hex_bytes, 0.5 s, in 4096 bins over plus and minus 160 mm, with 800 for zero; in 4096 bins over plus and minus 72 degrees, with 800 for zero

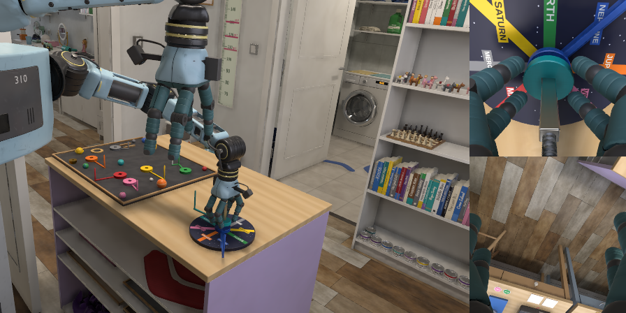R -65 181 555, 0 100 0, 30 0 95, 112, tips 19 -66 131, 19 66 131, -19 66 131, -19 -66 131. L 18 571 993, 0 100 0, -67 0 -74, 40, tips 19 28 131, 19 -28 131, -19 -28 131, -19 28 131. Base. Camera 1400, 3 35 94, 100 -9 0

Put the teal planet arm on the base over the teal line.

7FC8048018008008000008008008008008008008008008008008008008087FC5EF80080080094E800800800800800800800800800800800800800800800
